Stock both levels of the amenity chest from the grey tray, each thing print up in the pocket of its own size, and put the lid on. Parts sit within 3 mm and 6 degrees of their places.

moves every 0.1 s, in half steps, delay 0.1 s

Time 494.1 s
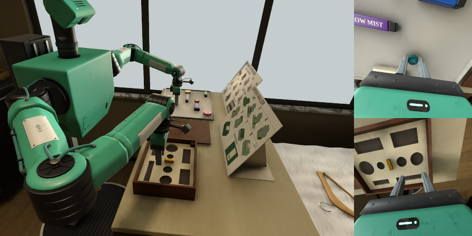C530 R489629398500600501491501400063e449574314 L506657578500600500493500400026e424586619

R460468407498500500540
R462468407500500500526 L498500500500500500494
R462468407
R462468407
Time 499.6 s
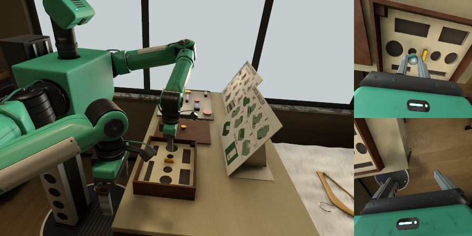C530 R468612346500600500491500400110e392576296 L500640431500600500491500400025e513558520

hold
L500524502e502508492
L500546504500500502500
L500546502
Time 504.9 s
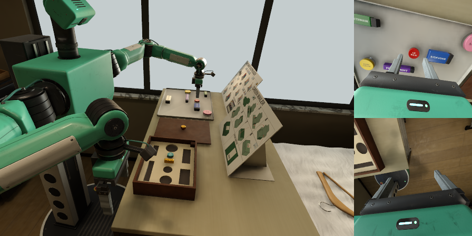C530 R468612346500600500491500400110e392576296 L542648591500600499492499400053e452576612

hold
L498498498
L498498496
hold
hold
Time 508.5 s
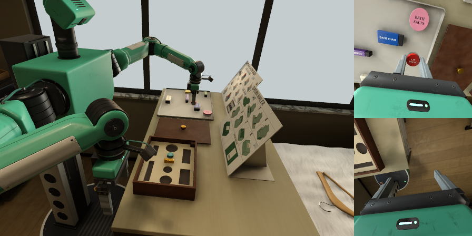C530 R468612346499600500491500400110e392576296 L530642544500600500493500400033e463570606

L473492395e557478463
L473494395e561472457
L473494395e565474448
L471494395500500498500e565478444
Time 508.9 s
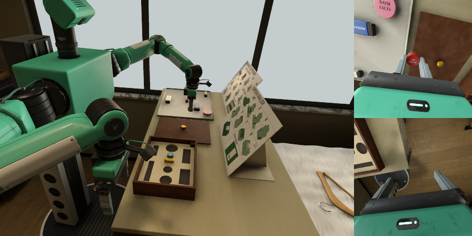C530 R468612346499600500491500400110e392576296 L525641521500600500492500400033e476565598

L471494395e565480440
L473494395e566480432
L473494395e566482424
L473492395e564482418
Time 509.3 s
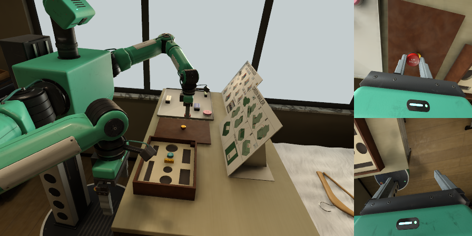C530 R468612346500600500491500400110e392576296 L519640498500600500492500400033e490561583

L471494395e560484417
L473494395e558486409
L473494395e552486407
L474494397500502500500
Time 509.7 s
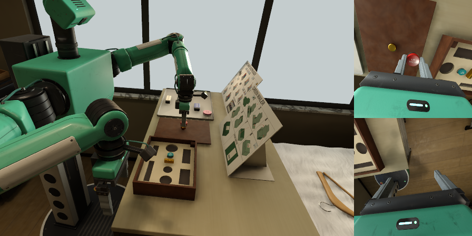C530 R468612346500600500491500400110e392576296 L515639478500600500492500400033e499558569

L474494397
L474494397
L474494397
L472494397e524496395
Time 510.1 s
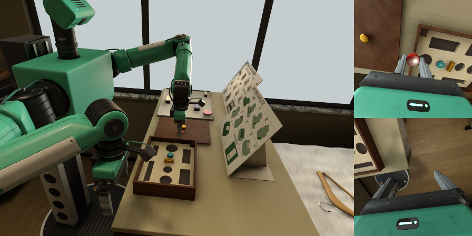C530 R468612346500600500491500400110e392576296 L508638452500600501492501400033e510556542

L472494397e515492394
L474494397498500498500
L474496397
L474498399
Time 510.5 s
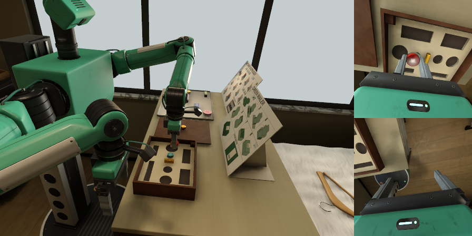C530 R468612346500600500491500400110e392576296 L503637429500600500492500400033e512555518

L476502409
L480508424
L487512448
L491512470
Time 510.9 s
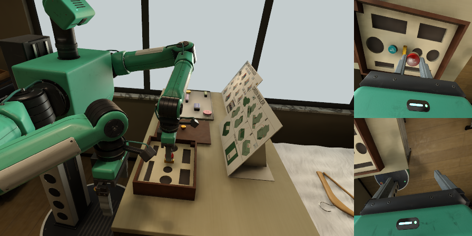C530 R468612346500600500491500400110e392576296 L498639412500600500492500400033e511558501

L496508490
hold
L498498502
hold
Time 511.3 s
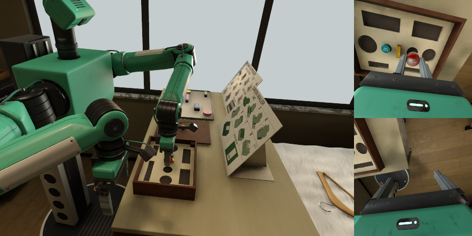C530 R468612346500600500491500400110e392576296 L498640411500600500492500400033e511559500

hold
hold
L500498504
L500498506
hold
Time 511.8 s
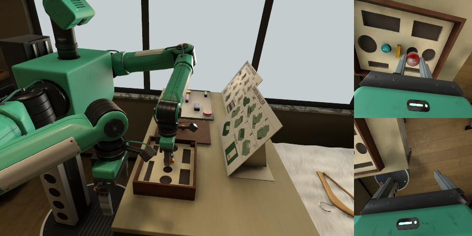C530 R468612346500600500491500400110e392576296 L498640411500600500492500400033e511559500

L498498504
hold
hold
L498524502498502502500
L496546502
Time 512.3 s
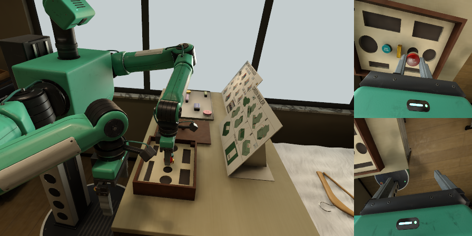C530 R468612346500600500491500400110e392576296 L498640411500600500492500400033e511560500

L498546502
L498530502
L498520502
L498514502
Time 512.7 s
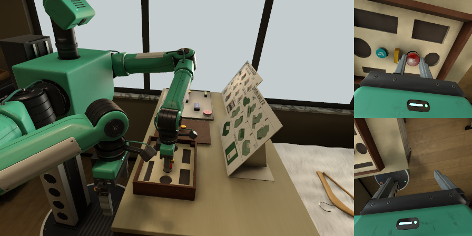C530 R468612346500600500491500400110e392576296 L498649411499600499491499400033e512565499

hold
hold
hold
L498498504500500500510
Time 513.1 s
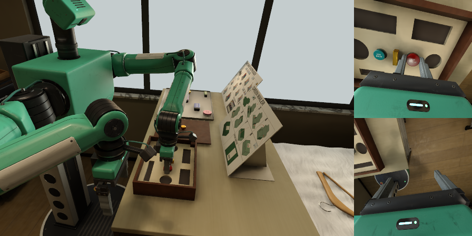C530 R468612346500600500491500400110e392576296 L498651411499600499491499400033e512565499

L498498504500500500505
hold
hold
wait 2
L498474502
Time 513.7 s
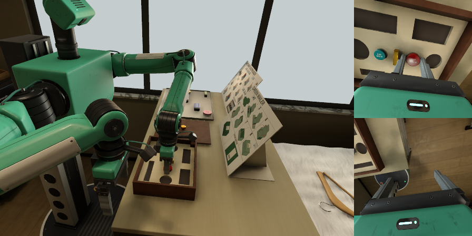C530 R468612346500600500491500400110e392576296 L498651411499600499491499400038e512565499

L498450508
L503444542
L508454578e504464576
L512472602
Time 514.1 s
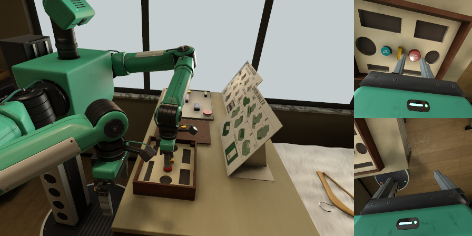C530 R468612345500600501491501400110e392576296 L498642417499600499491499400038e512558509

L513486608500500502525
R498498502 L513496610
L513498610
L513500610
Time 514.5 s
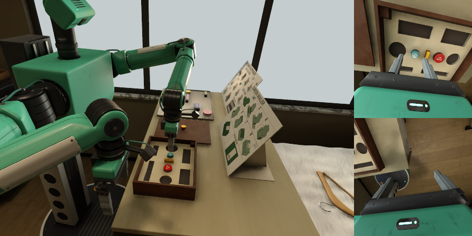C530 R468612346500600501491500400110e392576296 L502639439499600499491499400063e512557532

L511502610e478496603
L511502610
L513500610
L513502610
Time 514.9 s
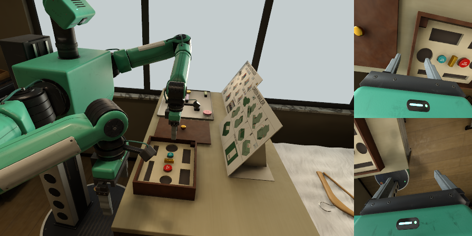C530 R468612346500600501491501400110e392576296 L505640462499600499491499400063e506557555

L513502610502498500500
L513502610e446508597
L513500610e438508597
L513500608e434518594
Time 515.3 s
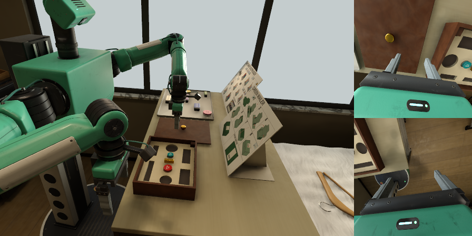C530 R468612346500600501491500400110e392576296 L508640486499600499492499400063e494559578

L513502608e430522588
L513502610e424518582
L513502608
L513502608
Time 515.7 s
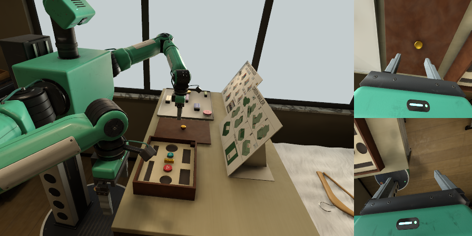C530 R468612346500600501491500400110e392576296 L511641509499600499492499400063e477564596

L513502608
L513502610
L513502610
L513502608
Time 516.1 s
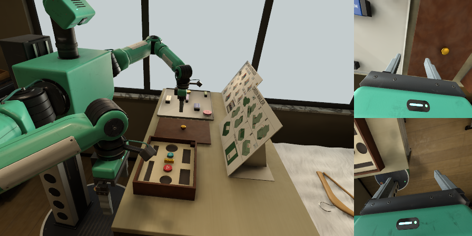C530 R468612346500600500491500400110e392576296 L514642532499600499492499400063e459571609

L513502608
L513500606
L513500606
L515502608
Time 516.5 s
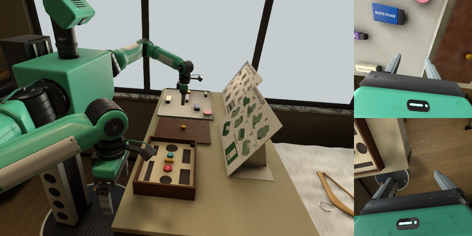C530 R468612346500600500491500400110e392576296 L517642555499600499492499400063e444578615

L515502608
L513500606
L513502608
L513502608
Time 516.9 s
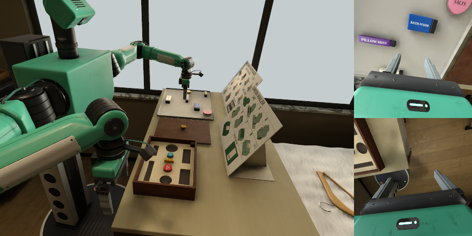C530 R468612346500600500491500400110e392576296 L520643579500600499492499400063e435581617

L513502608
L513500608e488508500
Re500494500 L513502608e496506498
L513502606e502502498
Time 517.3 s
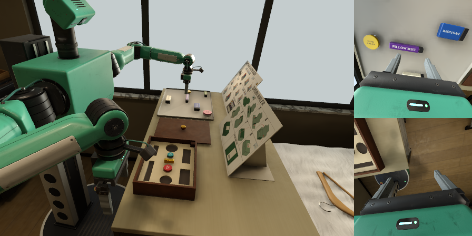C530 R468612346500600500491500400110e392576296 L523644602499600499492499400063e432583618

L514504604500498498500e510496498
L512508594e516494498
L510512578e518494498
L507514554
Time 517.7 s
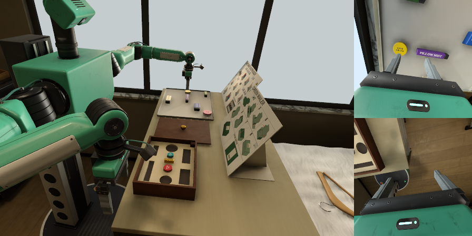C530 R468612346500600500491500400110e392575296 L526645624500600499493499400063e434582617

L503514532
L500508514
hold
hold
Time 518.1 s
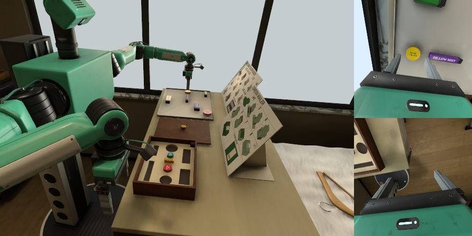C530 R468612346500600500491500400110e392575296 L527648630500600499492499400063e436581617

hold
hold
hold
L498496496
L498496494
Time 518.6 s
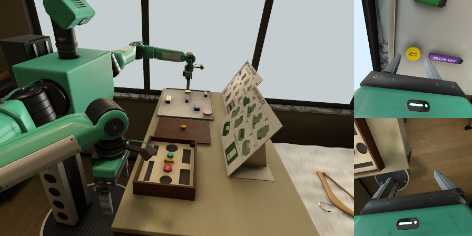C530 R468612346500600500491500400110e392575296 L527648630500600500493500400063e435581617

hold
hold
hold
L498522500
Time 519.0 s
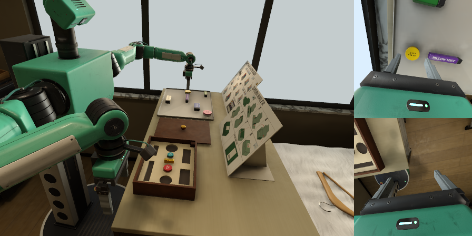C530 R468612346500600500491500400110e392575296 L527648629500600500493500400063e435581617

L498546502
L500546502
L500532500
L498514498
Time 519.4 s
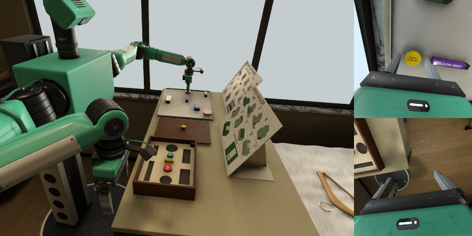C530 R468612346499600500491500400110e392575296 L528657630500600500492500400063e437581617

hold
hold
L498498500500500500476
hold
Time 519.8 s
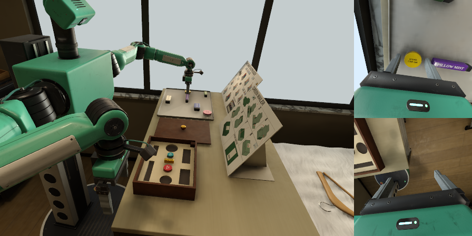C530 R468612346500600500491500400110e392575296 L527658630500600500492500400060e437581617

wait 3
L498498498500500500494
hold
hold
L498472498
L498448492
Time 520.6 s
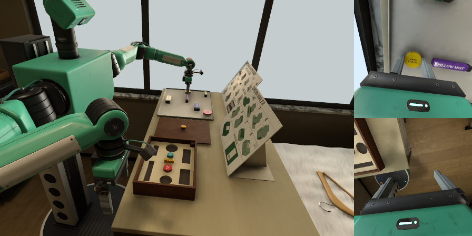C530 R468612346500600500491500400110e392575296 L527657629500600500492500400043e437581617

L493440462
L486446426
L486460402
L483476392
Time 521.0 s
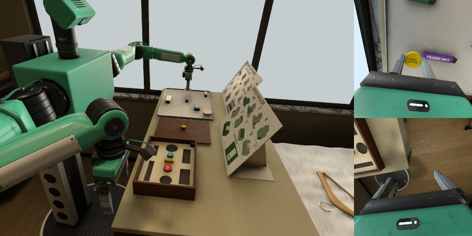C530 R468612346499600500491500400110e392575296 L526646619500600500492500400043e433582618

L483486390
L483492390500500500500
L483494388
L483494388
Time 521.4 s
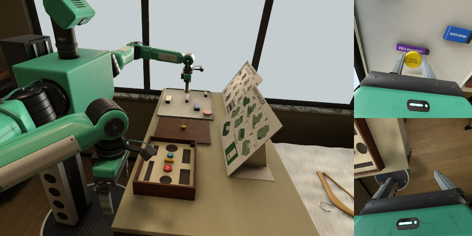C530 R468612346499600500491500400110e392575296 L523644596500600500493501400043e433582618

L483494388
L483494390
L483494390
L485494390e550482487
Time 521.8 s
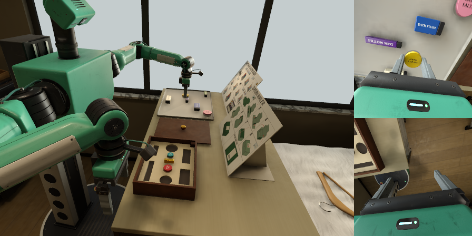C530 R468612346499600500491500400110e392575296 L520643572500600500493500400043e439580616

L485494390e556476483
Re500494502 L483494390e562472479
L483494392e567476474
L485492392e573474468
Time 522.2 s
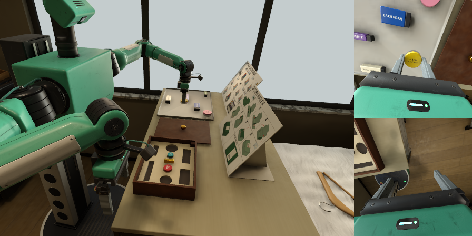C530 R468612346499600500491500400110e392575296 L517642548500600500493500400043e452575612

L483494390500502500500e579470462
L483494390e585470452
L483494392e583472450
L483494392498500500500e585474440
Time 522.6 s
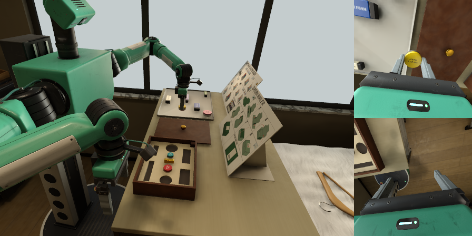C530 R468612346499600500491500400110e392575296 L513641525500600501492501400043e470568602

L485494390e586476432
L485494390e586476422
L485494392e580476418
L483494392e576480410
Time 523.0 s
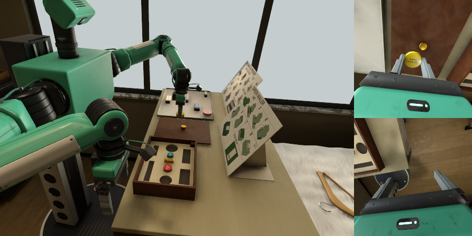C530 R468612346500600500491500400110e392575296 L511640504500600500492500400043e484564591

L483494392e572482404
L485494390
L483494390
L483494392
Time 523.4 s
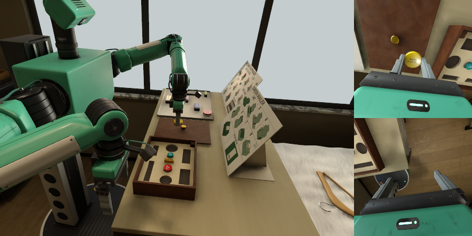C530 R468612346500600500491500400110e392575296 L507639477499600500492500400043e502560565

L485494394e543488391
L485494392e537490389
L483494392
L483494392498500498500
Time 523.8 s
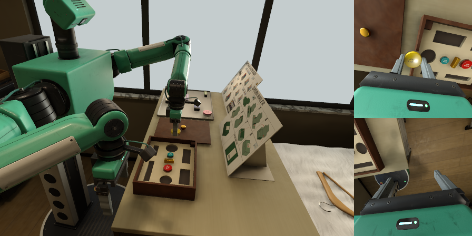C530 R468612346500600500491500400110e392575296 L504638454499600500492500400043e511558541

L485494394
L485494394
L485494394
L483496394e497502390
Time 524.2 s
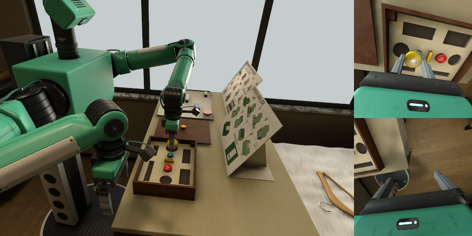C530 R468612346499600500491500400110e392575296 L501637430500600500492500400043e513559517

L483496394
L486498396
L486502406
L488506420498502498500
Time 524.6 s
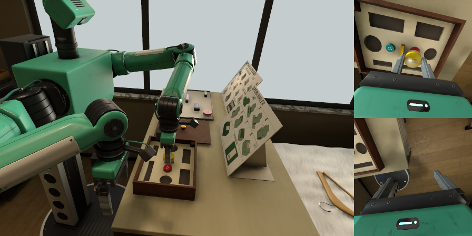C530 R468612346500600500491500400110e392575296 L498637407499600500492500400043e511560495

L493512446
L495514470
L498508488
L498500498500500500500
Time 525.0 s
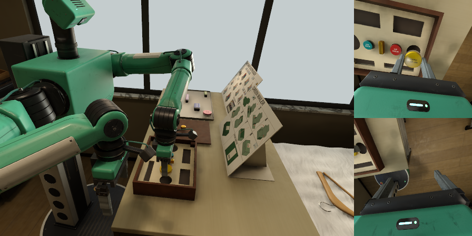C530 R468612346500600500491500400110e392575296 L496640396500600500491500400043e509563487

hold
hold
hold
hold
L500498506
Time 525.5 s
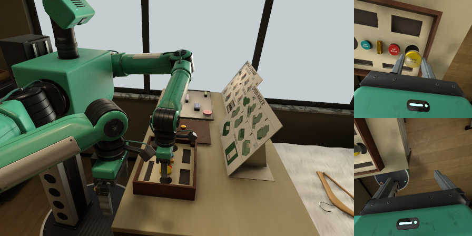C530 R468612346500600500491500400110e392575296 L496640396500600500491500400043e509563487

hold
hold
hold
L498524502
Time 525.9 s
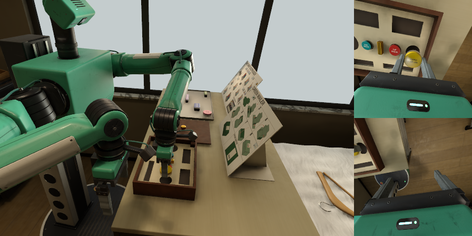C530 R468612346500600500491500400110e392575296 L496640397500600500491500400043e509563487

L498548504498500502500
L498546502
L500530502
L498520502
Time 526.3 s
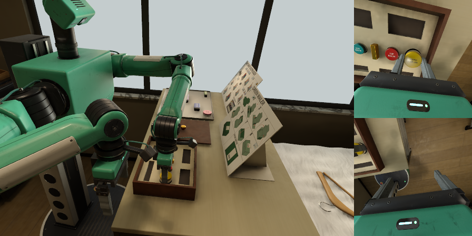C530 R468612346499600500491500400110e392575296 L497648397499600499491499400043e509567487

L496512502
L498504502
L498500504
hold
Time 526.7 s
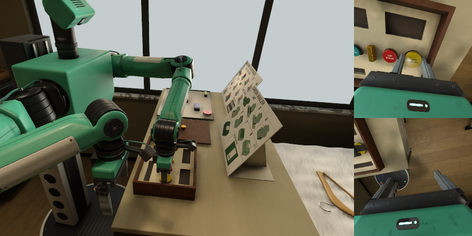C530 R468612346500600500491500400110e392575296 L496651397499600499491499400043e509569487

hold
L500500502500500500510
L500500502500500500505
hold
